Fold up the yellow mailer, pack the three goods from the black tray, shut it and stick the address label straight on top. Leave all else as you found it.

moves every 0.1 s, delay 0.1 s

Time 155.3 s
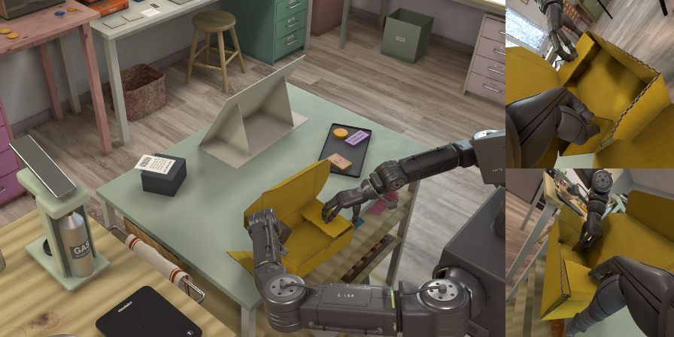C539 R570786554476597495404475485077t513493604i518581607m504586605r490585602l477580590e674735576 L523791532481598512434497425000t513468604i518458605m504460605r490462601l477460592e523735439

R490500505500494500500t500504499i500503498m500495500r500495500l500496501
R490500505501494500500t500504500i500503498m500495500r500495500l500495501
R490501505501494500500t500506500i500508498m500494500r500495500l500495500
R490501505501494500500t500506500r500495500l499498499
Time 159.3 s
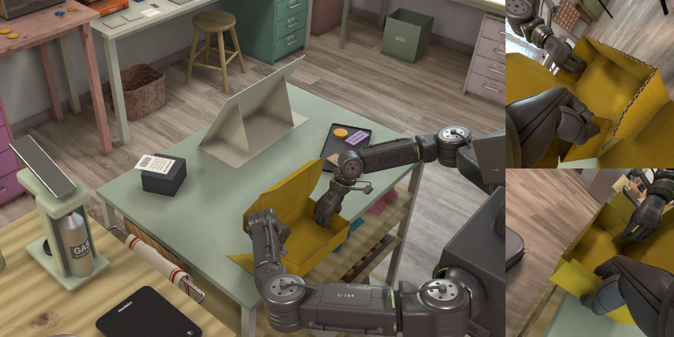C539 R565796561512599510425516436005t513530603i517548602m501549606r490557601l477552592e648732574 L522791532481598511435496424000t513469604i517458605m503460605r490465601l477460592e523735439

R499502499500499500500t501522491i500501501m500487494 Lt498472486r500501499
R500503499500497500500t500518493i500503501m500488494
R501503500499495501500t500515495i500504501m500489495
R502503501499494501500t500513496i500505501r500500501
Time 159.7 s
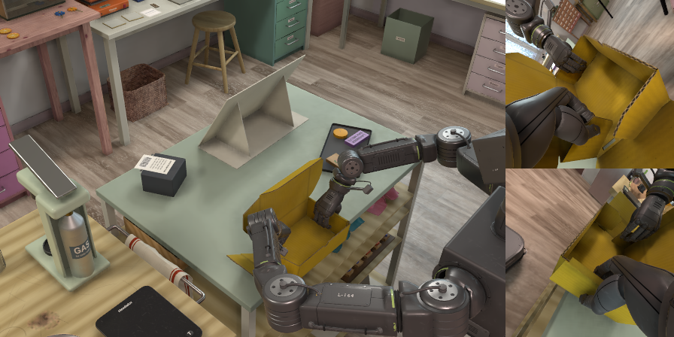C539 R565796561512599510425516435006t513531603i517549603m503549606r490555601l477551592e647732574 L522791532481598511435496424000t513469604i517458605m503460605r490465600l477460592e523735439

R503504501499495501500t499511496m500488494
R502507501t499510497i500503501
R502509501t499509497r500499500
R501510500t499509497i500502500m501489495
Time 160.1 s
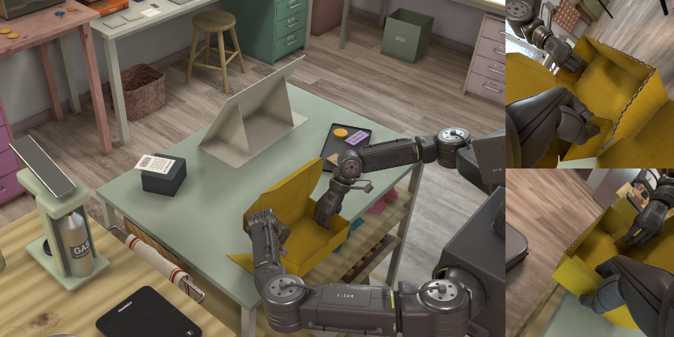C539 R565796562510599510429514431008t513530604i517554604m502548606r490555602l477551592e648733574 L522791531481598511435496424000t513469604i517458605m503460605r490465600l477460592e523735439

R501509500500500500500m501491496
Ri500501500m501492497r500499500
Rm501493498
hold
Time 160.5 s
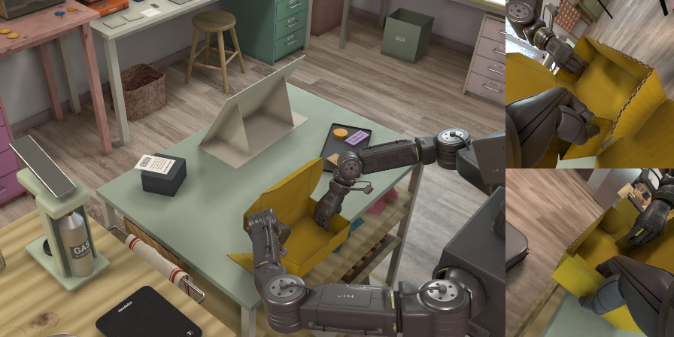C539 R565798561509599510430514430010t512528604i517556604m503546604r490554602l477551592e647734574 L522791531481598512435497424000t513469604i517458605m503460605r490464601l477460592e523735439

R502506501
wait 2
Rt500510497i500502501m501494498r500499500
Rt500501500i500508502m501500500r500501500
Rt500486503i500518503m500514504r499510502l499506501
Rt499471501i500528500m500530504r500521503l497517501
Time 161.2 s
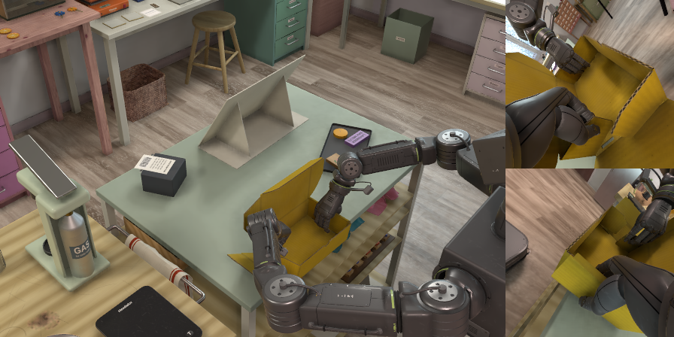C539 R565798561510599510430514430014t512527604i518561606m503546604r490554602l477551592e647734574 L523792532482598512435497424000t513469604i517458605m503460605r490464601l477460592e523735439

Rt499467499i500524499m499539500r500526502l499527498
Rt501474497i500520498m500529498r500525499l500528494
Rt502484497i500512497m501521498r500516498l501517495
Ri500508498m501517499r500510498l502509496
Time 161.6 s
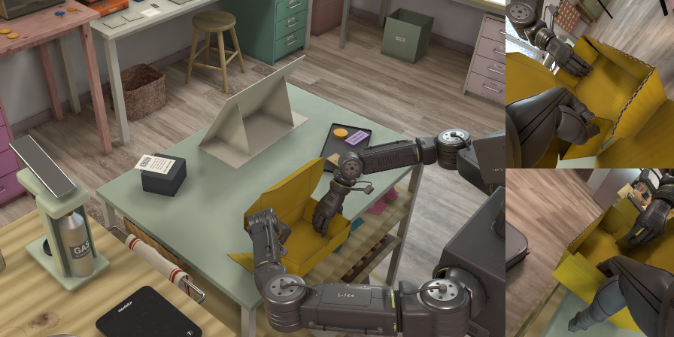C539 R566798562509599510429513430072t512494604i518583606m503575606r489583604l475580590e648734574 L523792532481598511435496424000t513469604i517458605m503460605r490464601l477460592e523735439

Rm501517498l501504498
Ri500502500m501517498l501503498 Lt497473487r501502499
R500500500500500499500t500504501i500492501m500499500r500497499l500501500
R499488502499500500500t499509501i500491502m500494501r500491499l500495503
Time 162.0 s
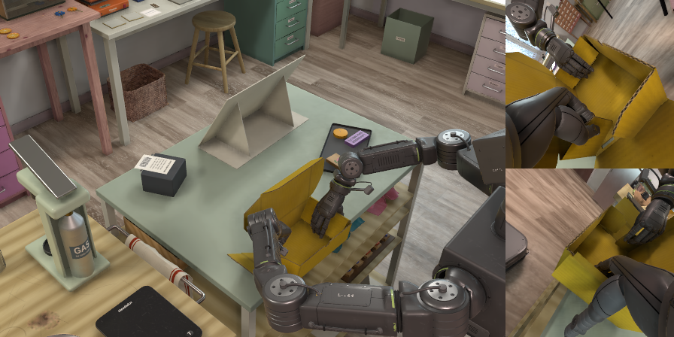C539 R566798562509599509429513430081t513489603i518590604m504584604r489590603l477586587e648734574 L523792532481598511435496424000t513469604i517459605m503460605r490464601l477460592e523735439

R498474504498500502500i501500500m499493501r500489500l500493504
R497459506497501504500t500506500i500505499m499494500r500495500l500493503
R498453507496501504500t500505500r500499500e506481505 Lt499473487m501503499r501505497
R501454510497502503500t500503501i500495501m500499500l500497501
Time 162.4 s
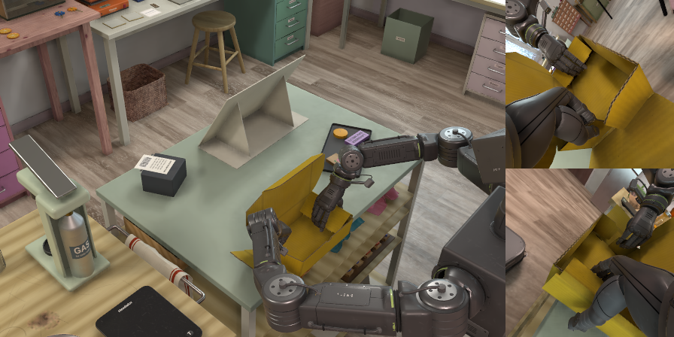C539 R565791563507600507429510430072t513499604i518588604m503578605r489581602l477579590e649733575 L523792532482598512434497425000t511470604i517460605m503459606r490460602l477460592e523735439

R507460514t500516501i500487503m501496500r500498500
R513471519t501529498i499481503m501493500r500495501l500498501 Lt501471486i497522486m500503498l501501499
R517481520t502534495i499481502m500490499
R514490515t502523496r501495501
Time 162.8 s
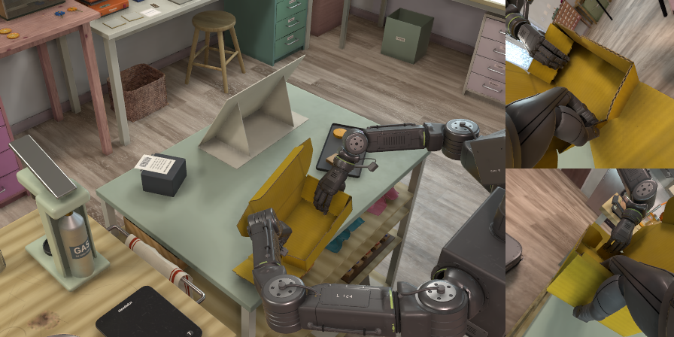C539 R566779567505600505428507431048t513516605i517578607m503576605r489581602l476579590e652727576 L523792532482598513434498425000t510471604i518460605m503458606r490459602l478461591e523735439

R509494509t501514496i500484498m500487498r501498500l500495502
R505495505t499505498i500490498m500489499 Lt504472487i497522487m501507497r502511494
Rt499501499i500494498m500491499l501498501 Lt508468483i498517491m502512493r501507497
R503496502498502503500t499497500i500498499m500494499
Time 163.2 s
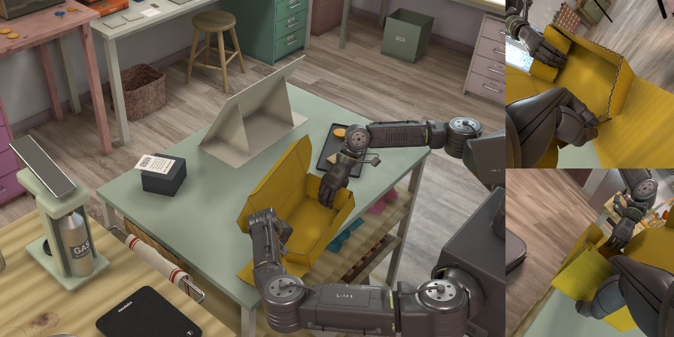C539 R569778570507600507429510431040t514520604i517572606m504573606r490578603l476575592e654726577 L524791533483598513433499426000t508471604i518460605m503456607r490456603l478460592e523735439

Rt499495500i500499500m500495499
Rt499494500i500499500
Rt500494500i501500500m500495499r500501500
Rt500491501i500498500m500499499r500494500l500499500
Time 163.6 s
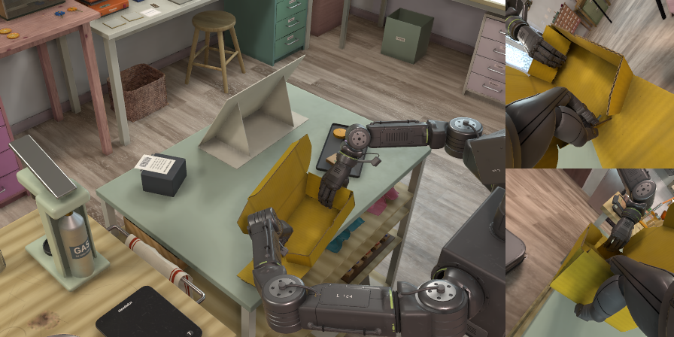C539 R569778570507600506428509431047t513514604i517574606m503574607r490579602l477576591e654726577 L524791533483598514432499426000t509470604i517459605m500455607r489456603l478460592e523735439

Rt500489500i500501500m500501498r500497500l500502499
Rm500501498
Li498519490m503507496r500503499
Rm500501500
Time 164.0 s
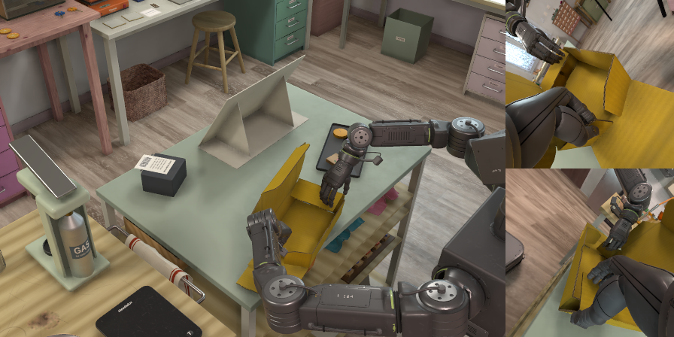C539 R570777570505600505427507432059t512504604i518575606m503575605r490576603l477574592e655726577 L523792532482598512434497425000t511469603i517460605m502459605r490460602l478461591e523735438

hold
hold
hold
hold
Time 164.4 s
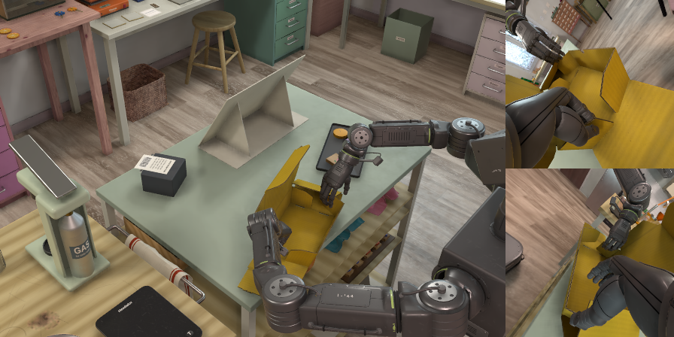C539 R569778570505600505427507432060t512503604i518575606m503576605r490576602l477575592e655726577 L523792532482598512434497425000t511469603i517459605m505459605r489459602l478460591e523735439

Lt504470484m499507496r501503499l501501500
hold
Re498508499
Re499519497
Re498525496 Lt503470484i498520489m500506497
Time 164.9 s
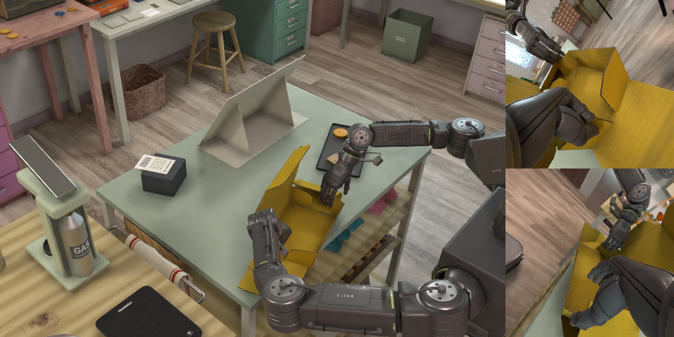C539 R569778570505600505427507432060t512503604i518575606m503576605r490576602l477575592e655727577 L523792532482598511434496425000t511469603i518459605m504459605r490459602l479460592e523735439

Re498528495
Re498524495
hold
hold
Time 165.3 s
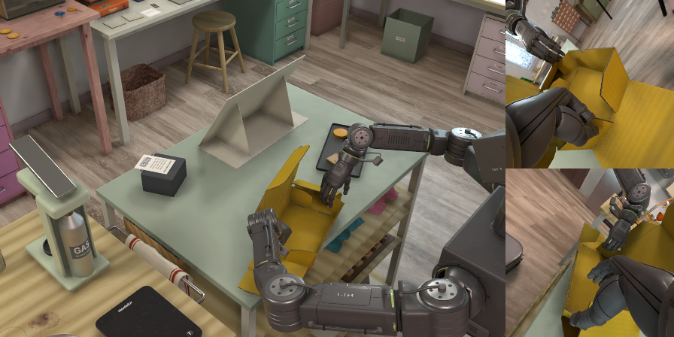C539 R569778570505600505427507432060t512503604i518575606m503576605r490576602l477575592e655734576 L523792532482598511434496425000t511469603i517459605m504459605r490460602l479460592e523735439

hold
Lm500505497l501502499
hold
hold
R496490497501506502500 Lt503470484m500504498
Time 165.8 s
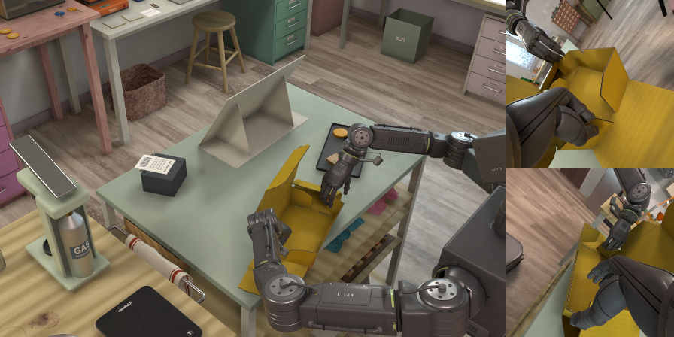C539 R569778570505600505427507432060t512503604i517575606m503576605r490576602l477575592e655736575 L523792532482598511434496425000t511469603i517459605m503459605r490460602l479461591e523735439

R491482494501513505500
R478480489501522506500
R464486484500528506500 Lm501503499
R449500481499530503500
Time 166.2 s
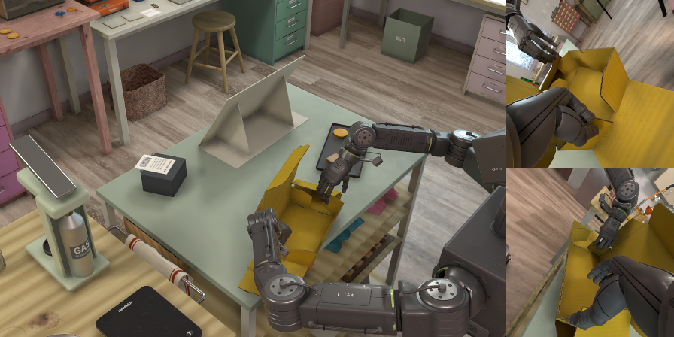C539 R566773569501600505418504443060t512503604i517575606m503576605r490576602l477575592e656735576 L523792532482598511434496425000t511469603i517459605m503458605r490460602l479461591e523735439

R441514480497530499500
R445530485496527494500
R455541490496524490500
R471547495498516491500
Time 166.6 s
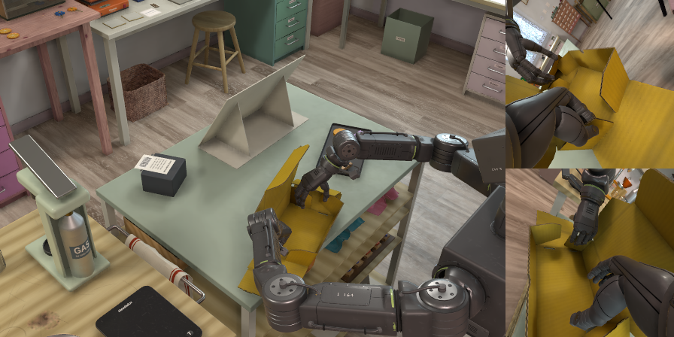C539 R549778564505600501405505471060t512503604i517575606m503576605r490576602l477575592e644736573 L523792532482598511434496425000t511469603i517459605m503458606r490460602l479461591e523735439

R485547497e477515485
R494544499500504498500e489516490
R499540499e495515493 Lt502470484m500504498l502502499
R501531500 L499502500499499499500
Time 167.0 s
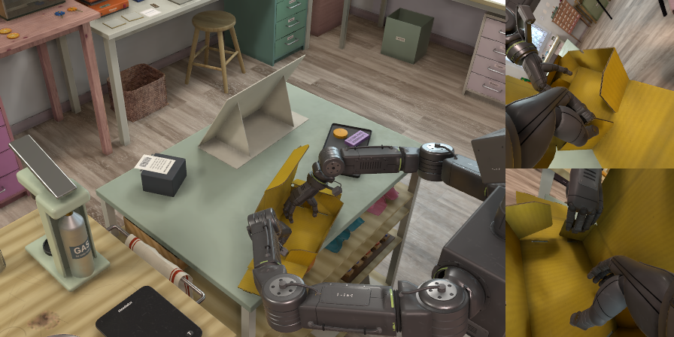C539 R543792563512599499402511481060t512503604i517575606m503576605r490576602l477575592e635740568 L523792532482598512434497425000t511469603i517459605m503458606r490460602l479461591e523735439

R500521500 L498501500498499497500
R501512499 L497499500497499496500
R501506499 L497497501496499495500m500503499l501501499
L497496501496499495500
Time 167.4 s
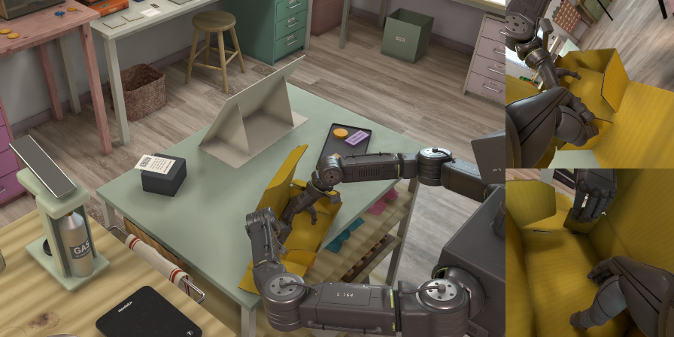C539 R543798563511599499402511482060t512503604i517575606m503575605r490576602l477575592e635744566 L522791532484598510435497424000t511469603i517459605m503458606r490459602l480460591e524735439

L497495501496499495500
R502502498500501499500m500501501 L498496502496499496500
R504502497500503499500 L500497502497498497500i497521488m501502498l500500499
R507502494500505499500 L503498502498498498500
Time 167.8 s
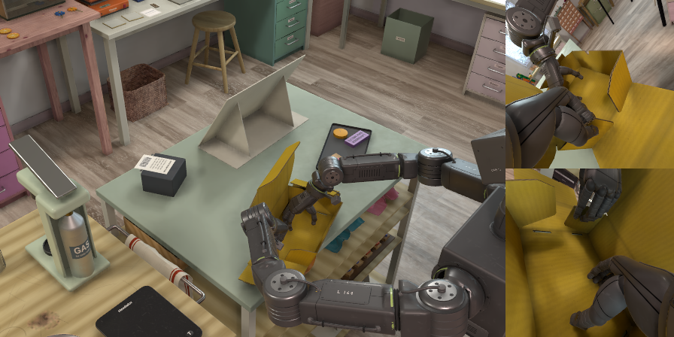C539 R543798563510599499402510482060t512503604i517575605m503575605r490576602l477575592e635744566 L521790532489599505435497424000t510469603i517459605m503458606r489459602l480460591e524734442

R510502492500507499500 L504498503499497499500
R512502490500508499500 L506499504500497500500t501471485i497520489m500504499
R513502489500510499500i501501499 L507499505500496500500
R513503488500510499500m501501501 L508500505500496500500
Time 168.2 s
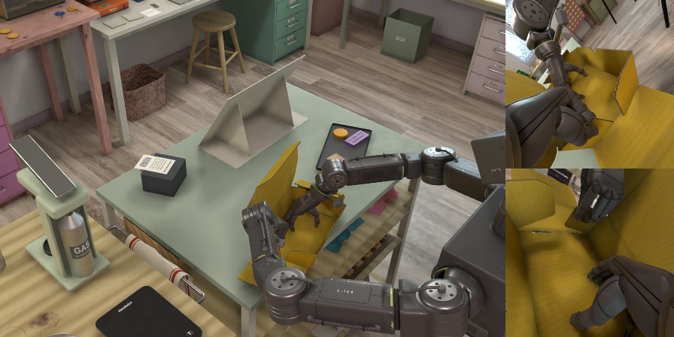C539 R546798561510599498401510489060t513503604i517575605m503575605r490576602l477575592e638744568 L522790533490599504438497422000t510469603i518459605m503458606r490459602l479460590e524734443

R513502487500511499500m501501502 L508500505500496500500i497521488m500503498l498498501
R513502487499510499500i500500501 L508500505500496500500
R512502488499510499500m501503502 L508500505t501470484m501502499
R511503490499508499500 L507501504500497500500
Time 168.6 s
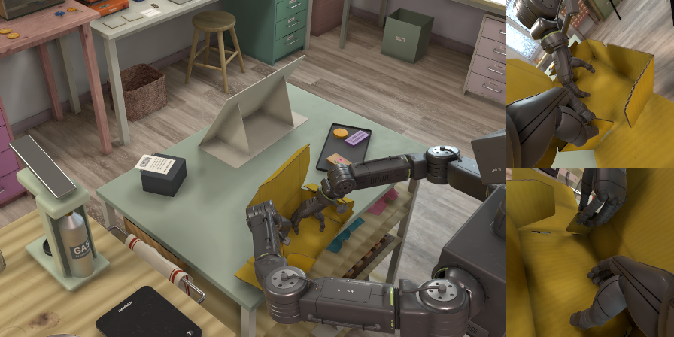C539 R549798557510599497400510501059t513503604i518576605m503574606r490576602l477575592e641744569 L525790535489599504442497419000t510469603i518459605m502458606r490460602l478458591e524734443

R509503492500506499500m501504501 L506501503501498501500
R506503495500504499500 L505503501502499504500
R504503497m501505500 L505505499504500507500i497522488m500504498e498496495
L505507498505500507500e498498493
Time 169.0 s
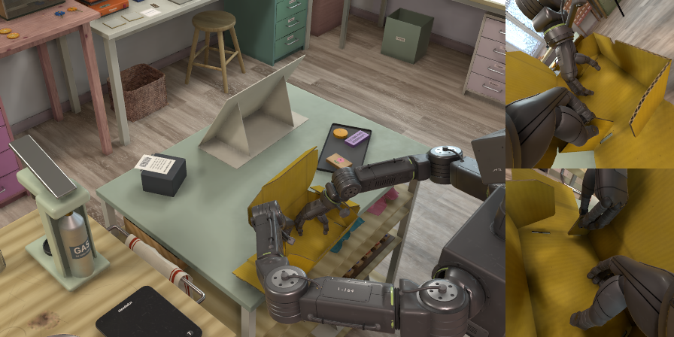C539 R551798555509600497401509508060t513503604i518576606m503575606r490576602l477575592e644745570 L526790536487599504444497418000t510469603i518458605m503458606r490460602l477458591e524734444

L504507498504501506500
R501501498m502503501 L503508498m500502498
R501499498 L501508499
R501489498
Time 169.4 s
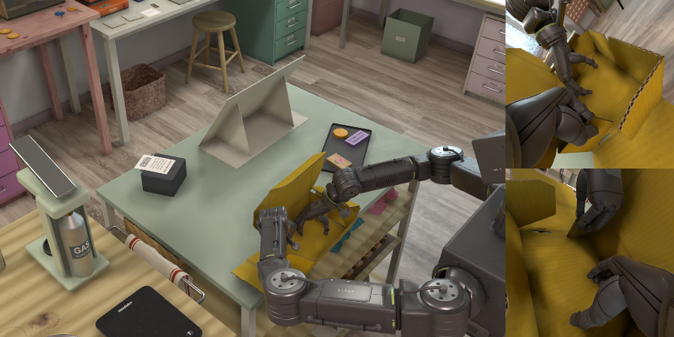C539 R552798555509600497401509508061t513503604i518576606m503576605r490576602l477575592e644745570 L527792535481598509444497418000t511468603i518458605m503458606r490460602l477458591e524733441

R501477499 L500506500500500500500m501501500
R502461500499500499500m500499500
R504449500m499498499e501475508
R505445499 Lm500504498
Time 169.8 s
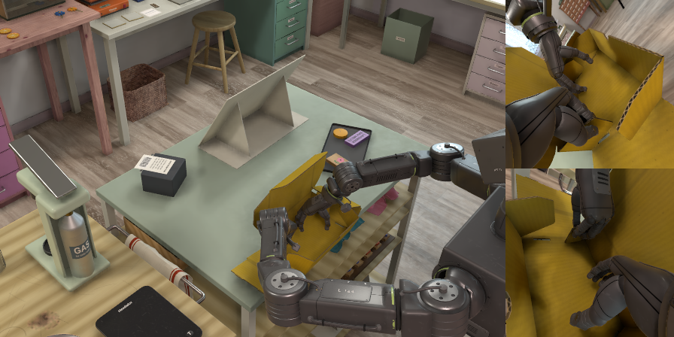C539 R552791554510599496401510508061t513503604i518576606m505578606r490576602l477575591e644743571 L527792536481598510444497417000t510468603i518458605m503458606r490460602l477458591e524733441

R505449499m499498499
R504464499
Lm501502499
R501491500
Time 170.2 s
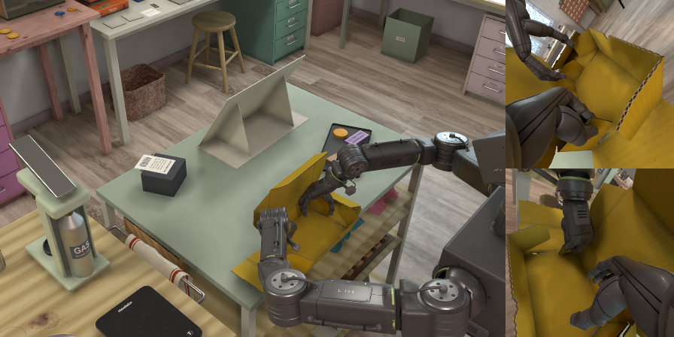C539 R553777554510599496401511508060t513503604i518576606m503576605r490576602l477576591e645735573 L527792536481598510444497417000t510468603i518459605m502458606r490460602l477458591e524733441

hold
Lm500504498
hold
hold
Li497523487m500502499
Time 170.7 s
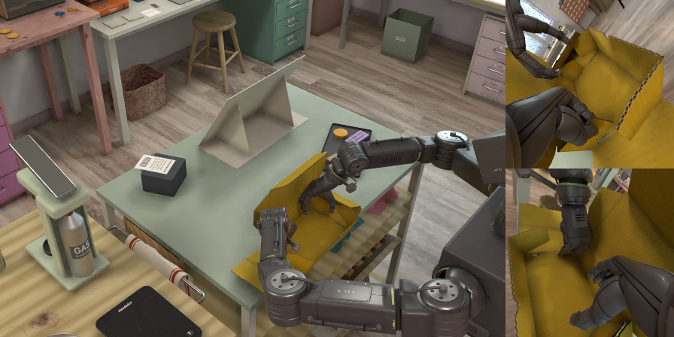C539 R553775554510599496401511508060t513503604i518576606m503575605r490576602l477576591e645734573 L527792536481598510444497417000t510468603i518459605m503458606r490460602l477458591e524733441

hold
R500501501
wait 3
R511491506497506504500t500497500i500503499m500503500r500503500l500504498
R523483512494513508500t500492500i500508499m500509500r500509500l499508497
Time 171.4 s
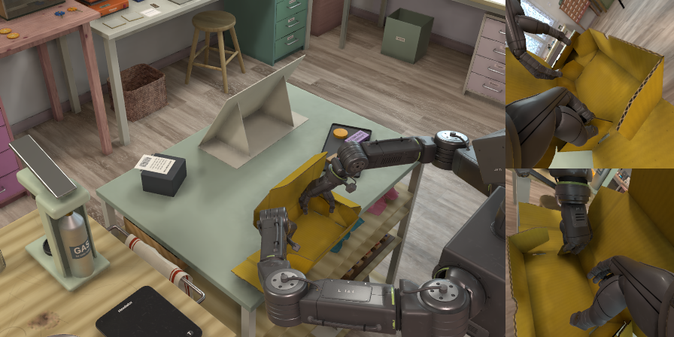C539 R553776555510599496401511508060t513503604i518576606m503575605r490576603l477576591e645734573 L527792536481598510444497417000t510468603i518459605m502458606r490460602l477458591e524733441

R539477520491521512500t500487499i500511499m500514500r500511500l499512494
R551478525488525514500
R559484529486527515500m500506500r500507499
R564492532485528514500i500503499e589497500
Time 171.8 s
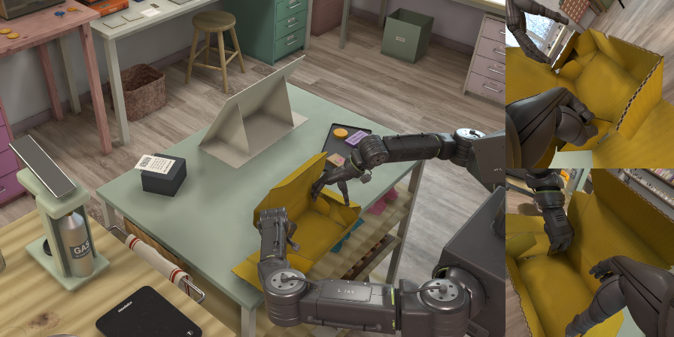C539 R564769560496599486404500528081t512490603i518587605m503589605r490587603l477585587e659734576 L527792536481598510444497417000t510468603i518459605m502458606r490460602l477458591e524733441

R565504532483528513500e590493493
R563516532482528512500
R555531528481527510500
R543543524480527509500
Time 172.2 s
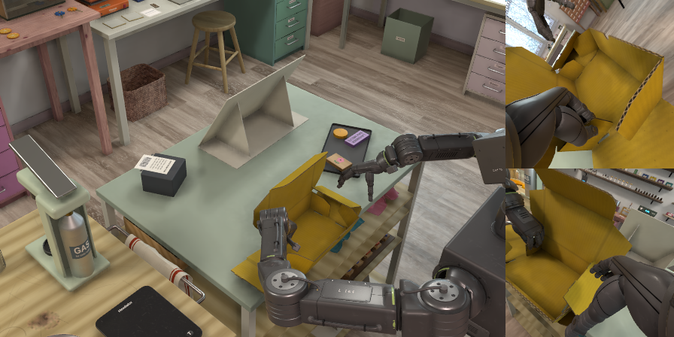C539 R584770569475593473418494556081t512489603i518589604m503590605r490590602l477585587e686733575 L527792536481598510444497417000t510468603i518459605m502458606r490460602l477458591e524733441

R524554517480525506500 L500505498
R507560509482523504500
R493553500487519503500
R485541494493516503500
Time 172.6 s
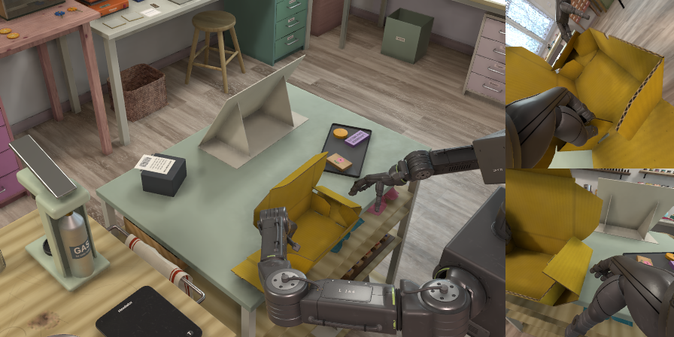C539 R591786574460584463436502577081t512489603i518589604m503590605r490590602l477585587e698735571 L527792536481598510444497417000t510468603i518459605m502458606r490460602l477458591e524733441

R482522487501514503500
R482506483509513503500
R482494481514510503500
R482488482517508501500
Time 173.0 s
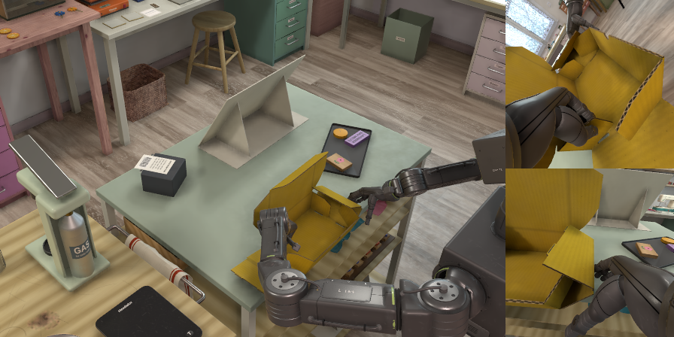C539 R585794571453583471448500585081t512489603i518589604m503590605r490590602l477585587e693744570 L527792536481598510444497417000t510468603i518459605m502458606r490460602l477458591e524733441

R483486485516505500500i500499501
R483487488514503498500i500499501
R484489494508500496500
R485491499503498493500
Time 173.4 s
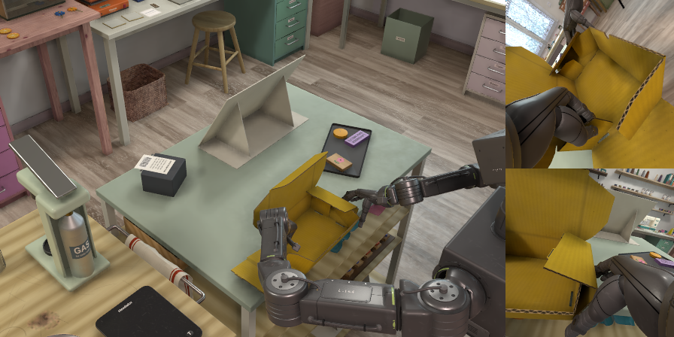C539 R580790567452587487453486587081t512489603i517589604m503589605r490590602l477585587e687750570 L527792536481598510444497417000t510468603i518459605m502458606r490460602l477458591e524733441

R485492503500496492500
R485493504499495492500i501501499e480491507
R487494503499493494500t503500500
R490496502499493497500
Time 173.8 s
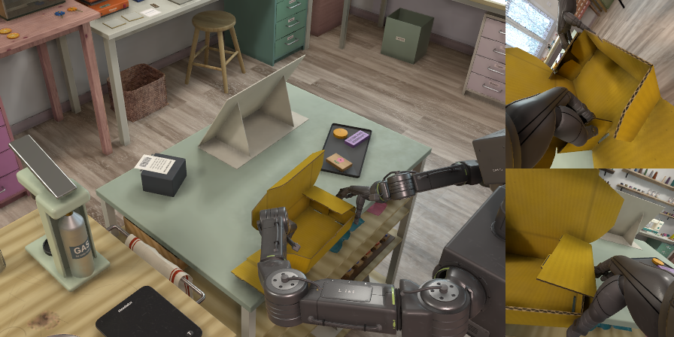C539 R576788568459590487449489585081t510489603i517587605m503589605r490590602l477585587e681750571 L527792536481598510444497417000t510469603i518459605m502458606r490460602l477458591e524733441

R493497500i502503498
Rt504500500i502505498
Ri503505498
Rt503501501i503506498
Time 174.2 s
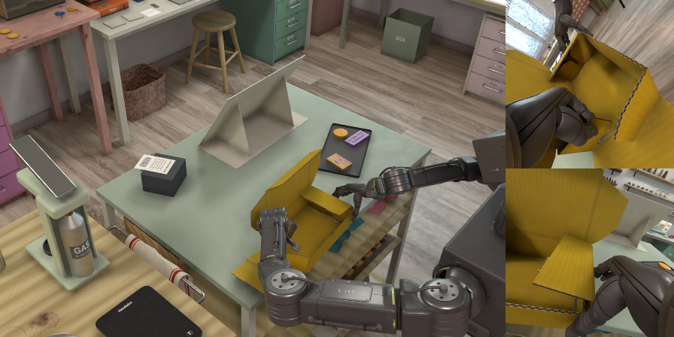C539 R574787569461591484444491583081t512489603i516586605m503589605r490590602l477586587e679748572 L527792536481598510444497417000t510469603i518458605m502458606r490461602l477458591e524733441

Ri504506498 Lt501470484i497524486m501501500r500501500
hold
hold
Ri504501500 Lm500503499
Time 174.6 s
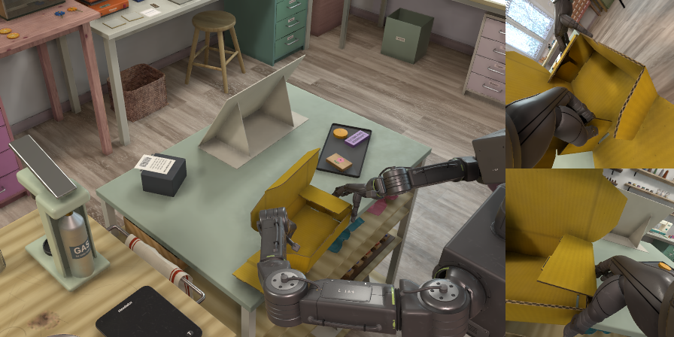C539 R574787569461591484444491583081t514490603i517592603m503589605r490590602l477586587e679748572 L527792535481598510444497417000t510469603i518459605m503458606r490461602l477458591e524733441

R500500501500495499500t499500500i502493502m500494500r500493500l500495502
R502499505500487499500t498500500i501486502m500488500r500488500
R505499509499481499500i501486502m500488500r500487500l500495502
R507498512499477499500t499507502i501494502m500501500r500496500l499500500 Lm500502499r501502499
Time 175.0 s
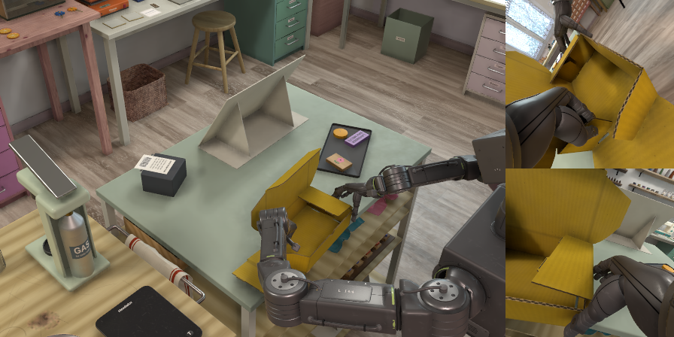C539 R574787570463591482439492579081t513489603i517584605m503581605r490582602l477580590e679747572 L527792535481598510444497417000t510469603i518459605m503459606r489460602l477458591e524733441

R504497514499478500500t500524504i501490502m500498500r500499500l499501500
R497496516499482500500t501537502i500484501m500494500r500499500l499500500
R489496517499486499500t501537500i500482500m500490500
R483496518499490499500t501527496i500486499m500492500r500498500
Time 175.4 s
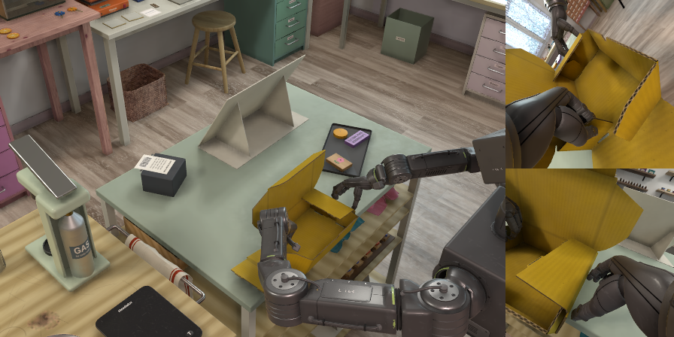C539 R575787574469591473423493563045t513515607i517569607m503576605r490578602l477578591e682742574 L527792536481598510444497417000t509469603i518459605m502458606r490459603l477458591e524733441

R479497517499494498500t499488498i501499499m500491500r500488500l500494501
R478497515500498498500t499479499i501508499m500498500r500494500l500496501
R484498510500500498500t499473500i501515499m500506500r500501500l500501500
R491498505i500515499m500508500
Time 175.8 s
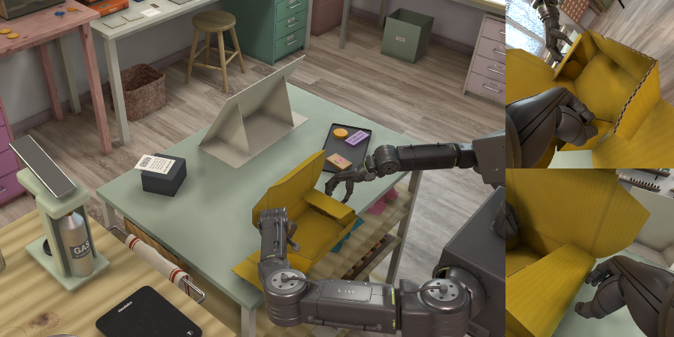C539 R570786579473592470419496558040t513514605i517565605m503569605r490570602l476574592e676741575 L527792536481598510444497417000t509469603i518459605m502458606r490460603l477458591e524733441

Ri501512500 Li497523487m501502499r500501499
Ri502509500
Ri502506500
R500500499 L500500499500500500500
